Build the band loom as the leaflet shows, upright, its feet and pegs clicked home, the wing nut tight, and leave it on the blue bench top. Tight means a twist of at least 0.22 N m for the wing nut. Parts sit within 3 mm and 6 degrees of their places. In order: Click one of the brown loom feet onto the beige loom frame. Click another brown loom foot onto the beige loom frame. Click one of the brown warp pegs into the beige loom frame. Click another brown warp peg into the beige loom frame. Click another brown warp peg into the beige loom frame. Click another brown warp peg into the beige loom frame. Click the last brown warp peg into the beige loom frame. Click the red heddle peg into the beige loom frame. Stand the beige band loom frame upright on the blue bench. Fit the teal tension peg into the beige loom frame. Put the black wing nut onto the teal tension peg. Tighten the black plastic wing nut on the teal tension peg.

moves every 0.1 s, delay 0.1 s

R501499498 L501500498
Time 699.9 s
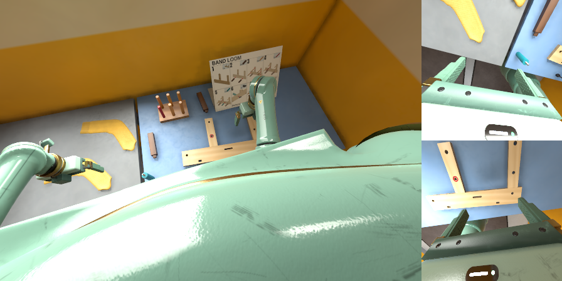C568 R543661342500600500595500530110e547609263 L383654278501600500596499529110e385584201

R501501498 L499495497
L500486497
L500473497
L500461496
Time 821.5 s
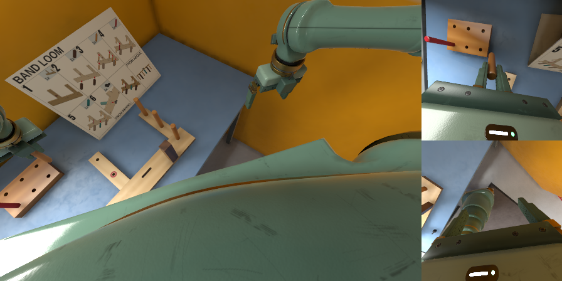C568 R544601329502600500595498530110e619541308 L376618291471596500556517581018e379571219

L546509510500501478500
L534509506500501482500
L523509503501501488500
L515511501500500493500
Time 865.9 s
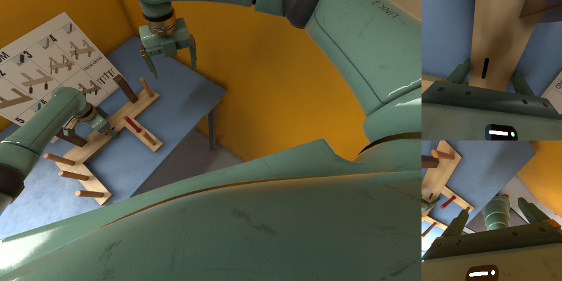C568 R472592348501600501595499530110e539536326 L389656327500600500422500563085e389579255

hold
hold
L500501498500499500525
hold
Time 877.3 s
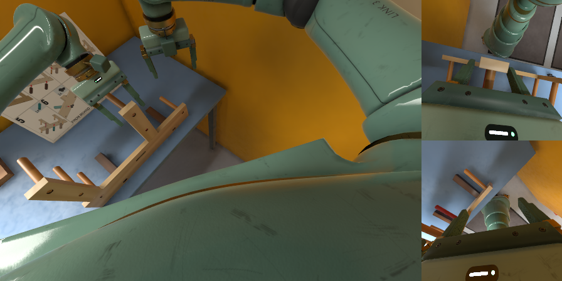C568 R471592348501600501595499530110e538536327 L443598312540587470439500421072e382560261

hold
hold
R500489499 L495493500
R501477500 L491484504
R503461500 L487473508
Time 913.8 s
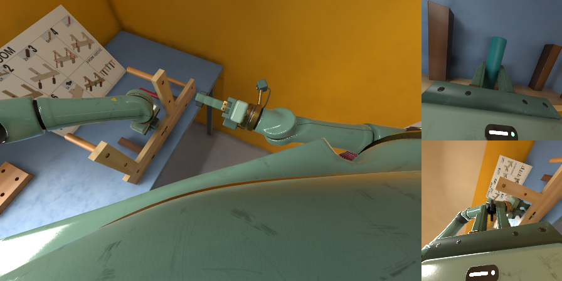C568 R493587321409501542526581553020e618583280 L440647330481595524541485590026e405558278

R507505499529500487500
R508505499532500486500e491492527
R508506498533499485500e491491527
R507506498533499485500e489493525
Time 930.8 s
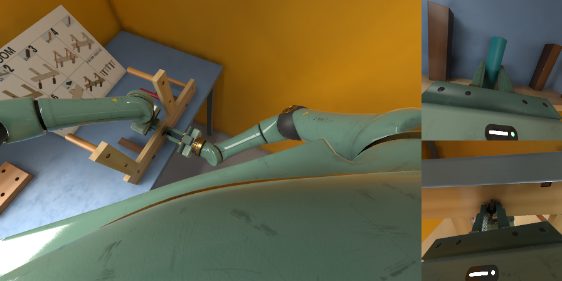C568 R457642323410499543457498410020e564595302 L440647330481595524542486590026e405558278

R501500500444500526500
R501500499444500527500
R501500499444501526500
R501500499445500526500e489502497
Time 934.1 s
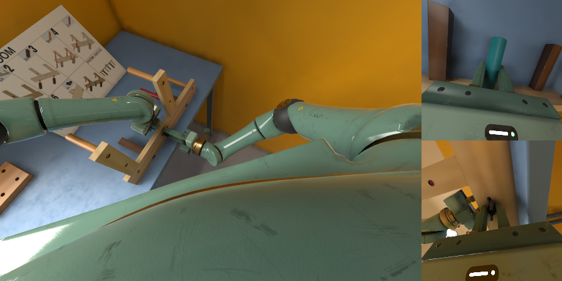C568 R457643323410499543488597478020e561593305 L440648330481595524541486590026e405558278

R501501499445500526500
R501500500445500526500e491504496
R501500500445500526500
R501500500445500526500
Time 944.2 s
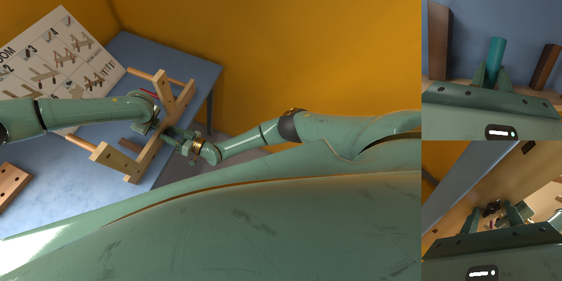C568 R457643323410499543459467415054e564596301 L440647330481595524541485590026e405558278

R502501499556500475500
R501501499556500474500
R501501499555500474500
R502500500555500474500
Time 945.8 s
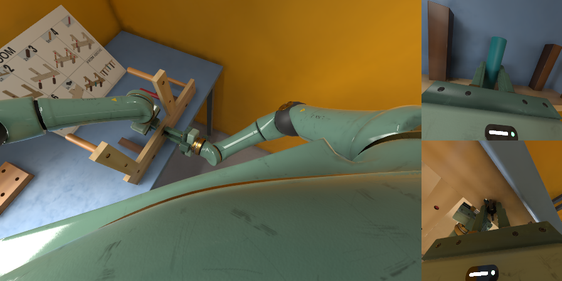C568 R457643323410499543471577443021e562594304 L440647330481595524541485590026e405558278

R501500499445500526500
R501500499444500527500e490503496
R501500500444500527500
R501500500445500526500
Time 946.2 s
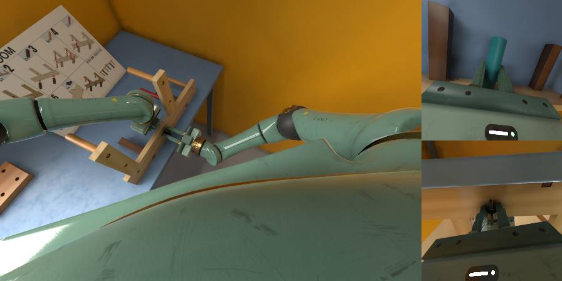C568 R457643323410499543457497410021e564595302 L440647330481595524541485590026e405558278

R501500500445500526500
R501500499445501526500
R501500499444501526500
R501500500444500526500e488502498
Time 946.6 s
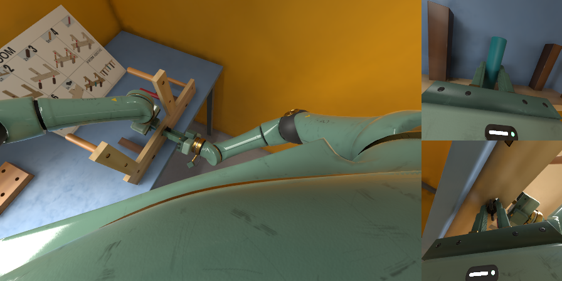C568 R457643323410499543475420445021e565597300 L440647330481595524542486590026e405558278

R501500500448500525500
R501500500467501516500
R501500500488501506533
R501500500
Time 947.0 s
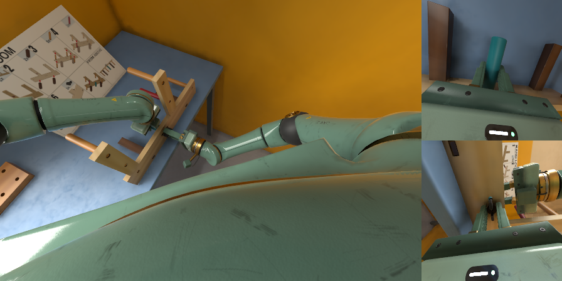C568 R457643323410499543497400491026e565597299 L440647330481595524542486590026e405558278

hold
R502501499500500500500
hold
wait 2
R502501500523500490500
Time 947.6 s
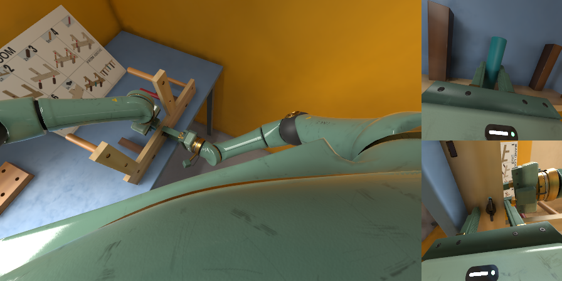C568 R457643323410499543497400491054e565597299 L440648330481595524541485590026e405558278

R502501500545500479500
R501500499555500474500
R501501499555500474500e484496506
R502501499556500474500
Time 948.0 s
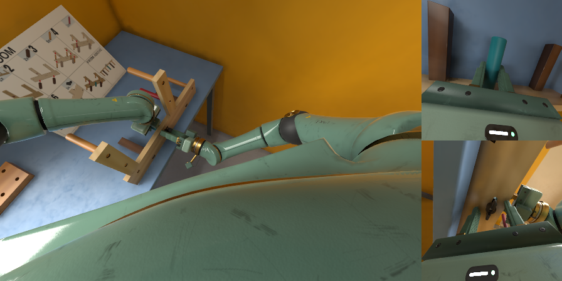C568 R457642323410499544470429436054e565597300 L440648330481595524541485590026e405558278

R502500500556500474500
R501500499555500474500
R501501499555500474500
R501501499556499474500
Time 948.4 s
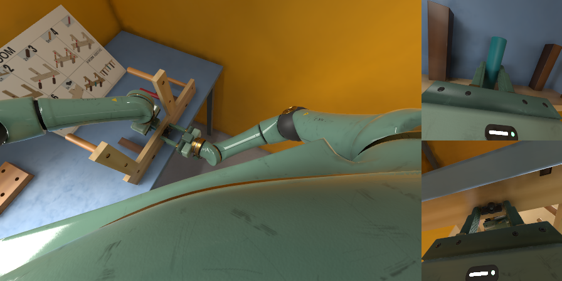C568 R457642323410499544457522412054e563595302 L440647330481595524541485590026e405558278

R502501500556499474500
R502501499556500474500e482495505
R502501499555500474500
R502500500555500474500
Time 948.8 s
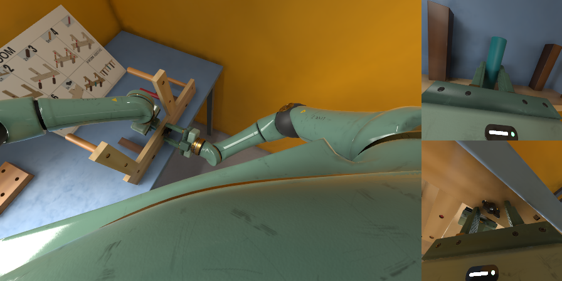C568 R457643323410499543480590462054e561593304 L440647330481595524541485590026e405558278

R502501499552500476460
R501501499533500485460
R501500500512500494460
R502500500502500499479
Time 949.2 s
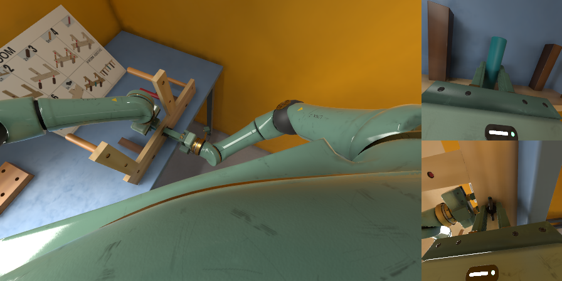C568 R456643323410498544503600509021e560592305 L440647330481595524541485590026e405558278

hold
hold
R501501499483500508500
R501501499467500515500
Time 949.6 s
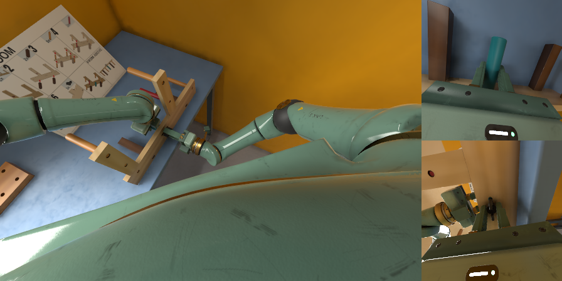C568 R457642323410498543499600501021e560593305 L440647330481595524541485590026e405558278

R501500499461500519500
R501500500460500519500e490502498
R501500500460500519500
R501500500460500519500
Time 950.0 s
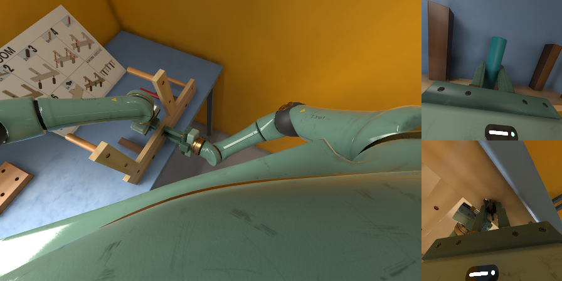C568 R457642323410499543476585453021e561593304 L440647330481595524541485590026e405558278

R501500499460500519500
R501500499460500519500
R501500500461500519500
R501500500461500519500
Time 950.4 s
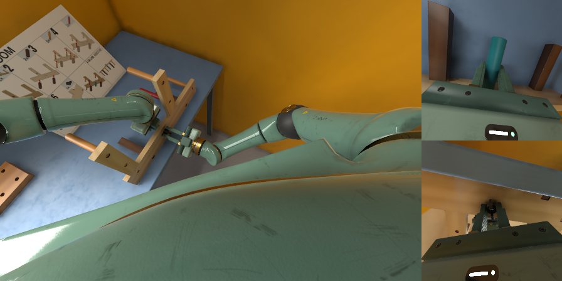C568 R457642323410499543459535416021e563595303 L440647330481595524541485590026e405558278

R501500499460501519500
R501500499460501519500e488501497
R501500500460500519500
R501500500460500519500
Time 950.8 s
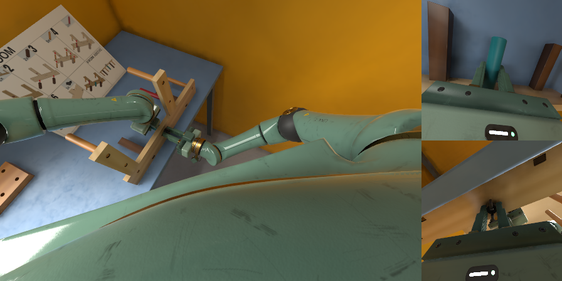C568 R457643323410499543460464415021e564596301 L440647330481595524542485590026e405558278

R501500500460501519500
R501500499460501519500
R501500500460500519500
R501500500460500519500
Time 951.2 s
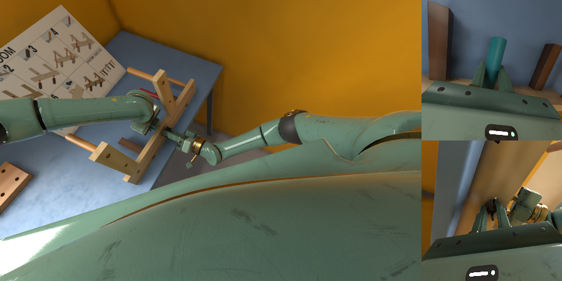C568 R457643323410499543478415452021e565597300 L440647330481595524541486590026e405558278

R501500500460500519500
R501500500460500519500
R501500500460500519500
R501500500461500518500
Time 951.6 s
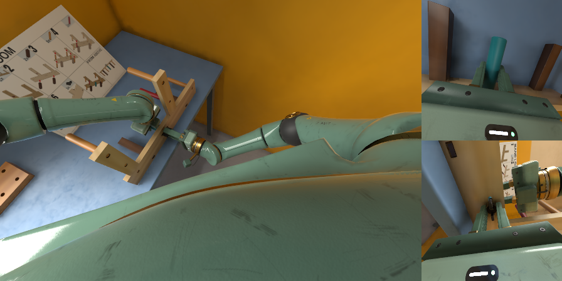C568 R457643324410498543505400507021e566598298 L440647330481595524541486590026e405558278

R500500499470500514500e487500501
R501499499480500510500
R501499499486500507500
R501500500487500506500
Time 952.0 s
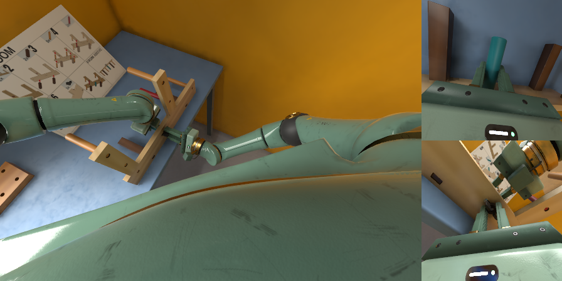C568 R457643323410499543519409538020e566598298 L440647330481595524541486590026e405558278

R501500500486500507500
R501500500486500507500
R501500500486500507500
R501500499503500499500 L501500499
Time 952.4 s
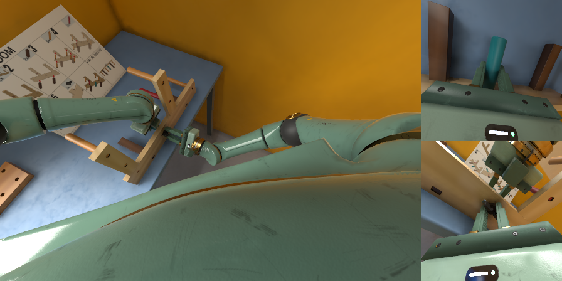C568 R457643323410499543526420553019e566598298 L440647330481595524541486590026e405558278

hold
hold
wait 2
R502500500495500502500
R502500500490500505500
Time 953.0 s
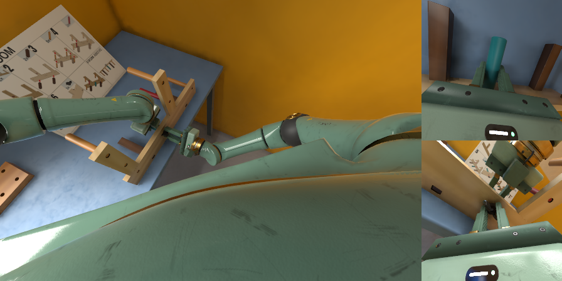C568 R456642323410499543525417550019e566598298 L440647330481595524541486590026e405558278

R502500500491500505500
hold
hold
R502500499499500501534 L501500499500500500520
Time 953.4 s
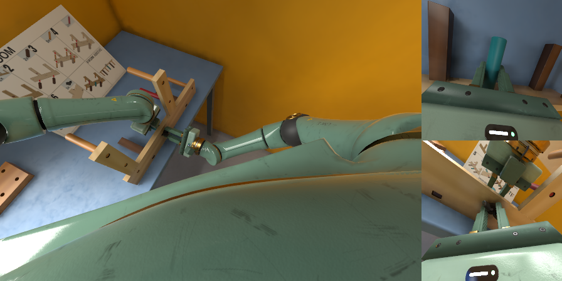C568 R456643323410499543528423557019e566598298 L440647330481595524541486590026e405558278

hold
hold
hold
R503501499 L503498499
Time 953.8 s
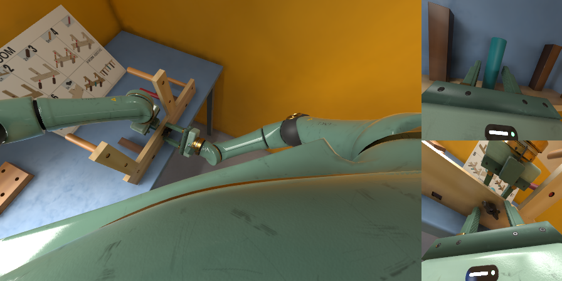C568 R457642323410498543529424558053e566598298 L440647330481595524541485590046e405558278

R511501495 L503490499
R520501490 L502479499
R531501485 L501471498
R537501483 L500465498
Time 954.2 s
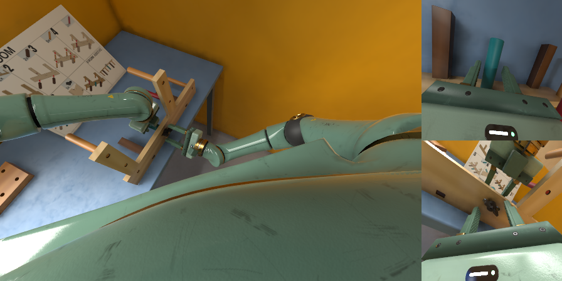C568 R462642321410499543529424558053e573598297 L440641330481595524542485590046e402553278

R538501482 L499457498
R534501484 L497448498
R526501488 L495440497e478460487
R516501493 L494435497
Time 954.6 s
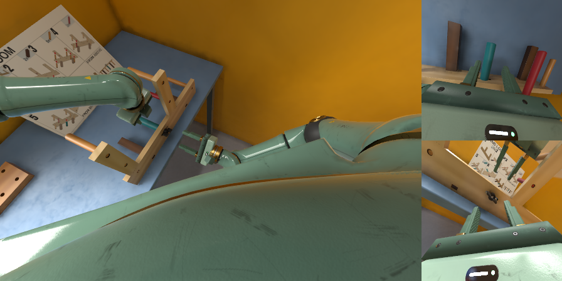C568 R476643314410499543528424558053e585596295 L438622329481595525542485590046e397539276

R508501497 L494433497
L495436497
R502501500 L496444497
L497455497
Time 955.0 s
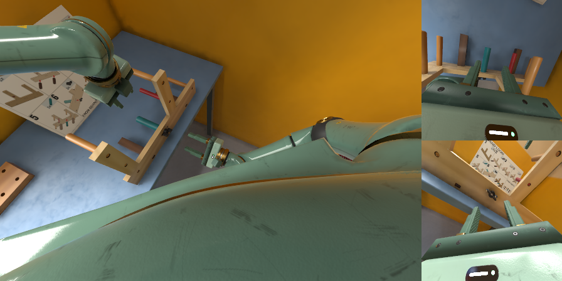C568 R479643313410499543529424558053e586596294 L435594328481595525542485590046e393522272

L498469498
L500481499
L501491500
hold
